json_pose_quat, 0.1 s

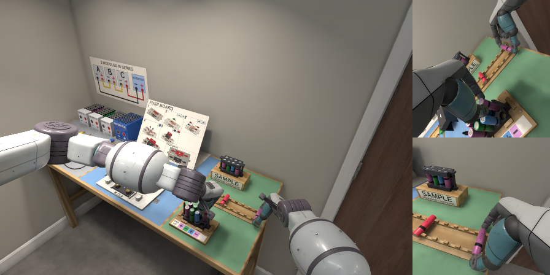R 824 -161 889, -2 45 -89, 100 1 -1, 46, tips 21 12 153, 21 103 155, 9 54 93. L 677 12 955, 8 24 -97, -98 18 -3, 4, tips 22 -41 153, 24 -74 155, 9 -56 78. Base. Camera 144 -287 1622, 75 44 -50, 52 -85 4
{"right": {"position": [0.824, -0.161, 0.889], "rotation": [0.170, -0.684, -0.691, -0.159], "gripper": 0.046, "thumb": [0.021, 0.012, 0.153], "index": [0.021, 0.103, 0.155], "middle": [0.009, 0.054, 0.093]}, "left": {"position": [0.677, 0.012, 0.955], "rotation": [0.109, -0.636, 0.761, 0.069], "gripper": 0.004, "thumb": [0.022, -0.041, 0.153], "index": [0.024, -0.074, 0.155], "middle": [0.009, -0.056, 0.078]}, "base": [0.000, 0.000, 0.000]}

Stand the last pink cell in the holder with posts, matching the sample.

{"right": {"gripper": 0.041, "thumb": [0.021, 0.016, 0.153], "index": [0.021, 0.098, 0.155]}, "left": {"position": [0.678, 0.012, 0.951], "gripper": 0.000, "thumb": [0.024, -0.053, 0.150], "index": [0.026, -0.063, 0.151]}}
